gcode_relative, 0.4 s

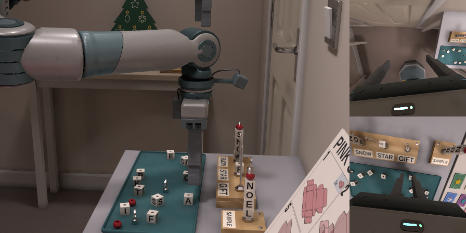R 607 -521 59, 0 -1 -100, -18 -98 0, 28. L 690 -4 314, 0 0 -100, 0 -100 0, 128. Camera 485 -1440 468, 8 95 -29, 100 -9 0

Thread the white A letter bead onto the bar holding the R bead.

T1 G91 G1 X-5.3 Y-5.0 Z-0.8 A0.0 B-0.1 C-0.3 S27.8
T2 G91 G1 X0.0 Y0.2 Z0.0
